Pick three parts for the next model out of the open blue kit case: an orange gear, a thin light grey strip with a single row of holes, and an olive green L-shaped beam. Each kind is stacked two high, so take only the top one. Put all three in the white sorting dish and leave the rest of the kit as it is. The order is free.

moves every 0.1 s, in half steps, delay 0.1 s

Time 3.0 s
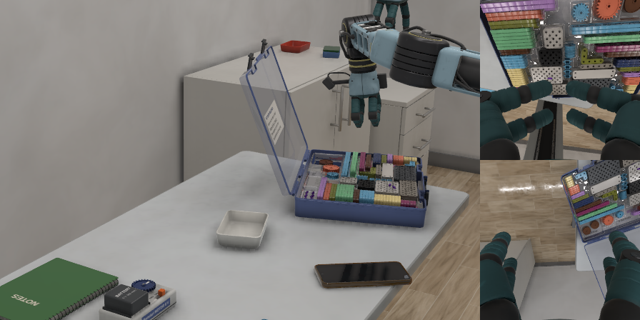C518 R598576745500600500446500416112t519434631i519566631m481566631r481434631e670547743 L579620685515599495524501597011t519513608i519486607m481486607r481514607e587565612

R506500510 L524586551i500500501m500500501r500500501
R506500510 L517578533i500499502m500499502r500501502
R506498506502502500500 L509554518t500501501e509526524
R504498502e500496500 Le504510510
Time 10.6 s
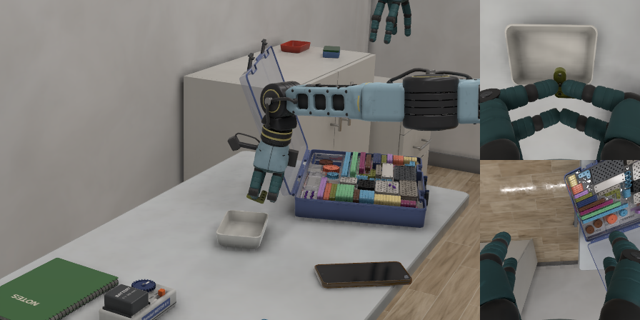C518 R599575747500600501445501416112t519434631i519566631m481566631r481434631e671547744 L516643628485599506518497598002t519509609i519490609m481493608r481506608e586576578

L466542499
L484524501
hold
Lt500498499i500504497m500501499r500499499
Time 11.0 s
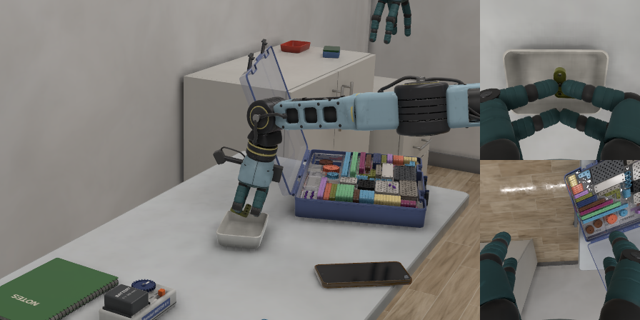C518 R599575747500600501445501416112t519434631i519566631m481566631r481434631e672547744 L510650628482598506518497598002t519509609i519490610m481493608r481506608e584580585

hold
hold
Lr500499500
hold
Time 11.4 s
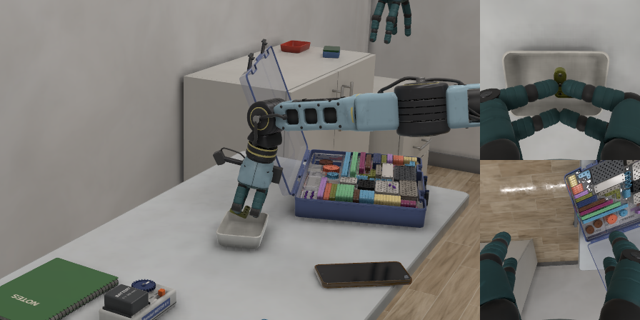C518 R599575747500600501445501416112t519434631i519566631m481566631r481434631e672547744 L510651628482598506518498598002t519509609i519491609m481493608r481507608e584581585

L504496500
L504496502
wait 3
L502516500e499504514
L502532500
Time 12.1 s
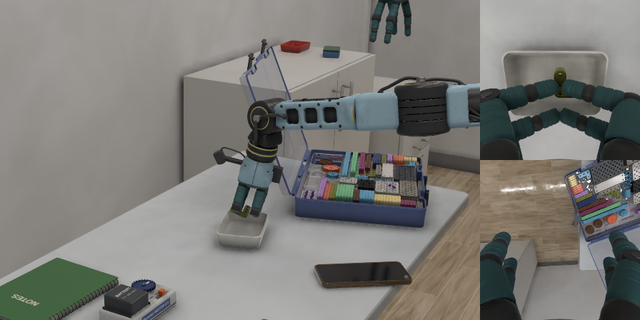C518 R599575747500600501445501416112t519434631i519566631m481566631r481434631e671547744 L510650629482598506518498598002t519509609i519491609m481493608r481507608e584581585

L502542500
L504540500
L502530498
L504520500t500498499i500503498m500501500r500499499
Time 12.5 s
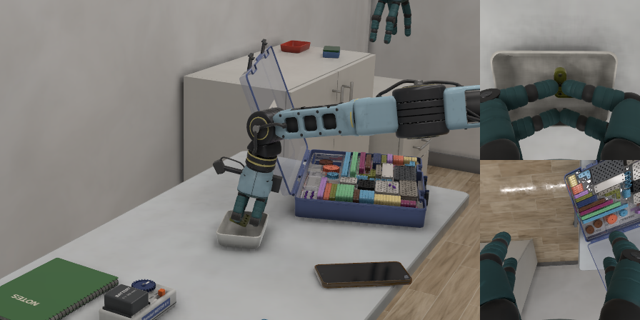C518 R599575747500600501445501416112t519434631i519566631m481566631r481434631e671547744 L510656629482598506518498598002t519509609i519491609m481493608r481507608e584583587

L504512500t500499500i500501500m500501500r500500499
Lt500501500i500499500m500499500r500501500
Lt500504500i500496500m500497500r500503500
Lm500496500r500504500
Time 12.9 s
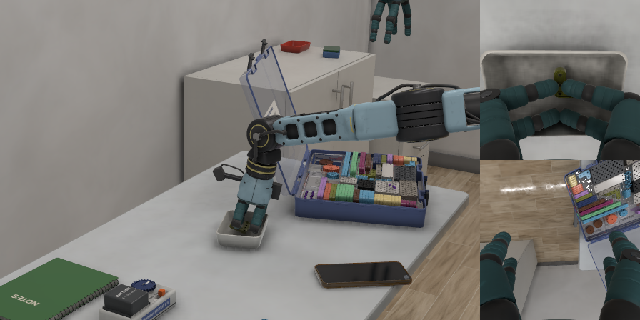C518 R599575747500600501445501416112t519434631i519566631m481566631r481434631e671547744 L510659629482598506518498598003t519509610i519490609m481493608r481507608e584584588

Lm500496500r500505500
Lm500496501
Lr500502501
hold
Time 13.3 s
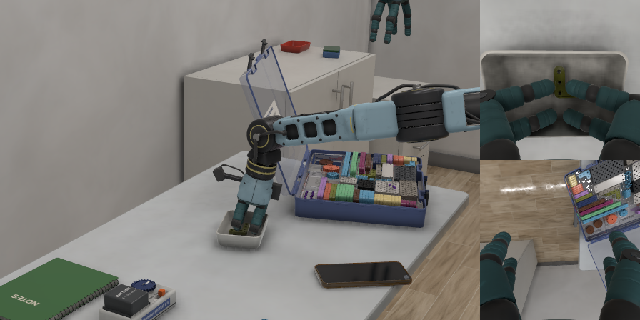C518 R599575747500600501445501416112t519434631i519566631m481566631r481434631e671547744 L510659629482598506518498598010t519513610i519487609m481488609r481512608e584584588

hold
L504466500
L512434500500504500500
L540402500498514498500
Re496502498 L574388499498528496500e511440420
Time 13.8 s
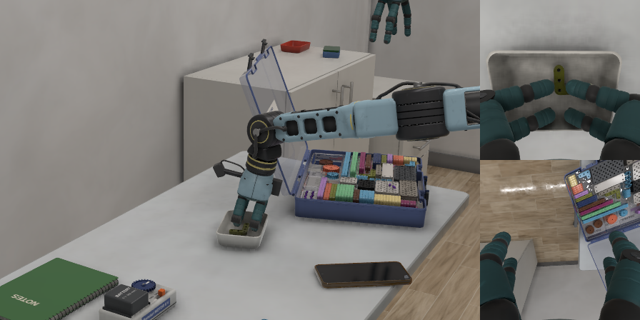C518 R599575747500600501445501416112t519434631i519566631m481566631r481434631e671547744 L510655629481598506519498598010t519513610i519487609m481487609r481513609e584582586

L610392506498544494500e522442405
L637402515498554492500
L655420526496562490500
L662432540496566488500
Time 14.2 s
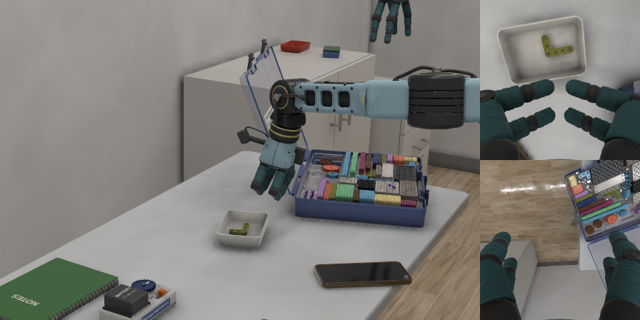C518 R600575747500600501445501416112t519434631i519566631m481566631r481434631e671547744 L524638630484598508538498593010t519513610i519487609m481487609r481513609e587573572

L662444556494570488500
L659454572494572490500e500480504
L654464588492574490500e489480530
L646472602492574490500e478478563
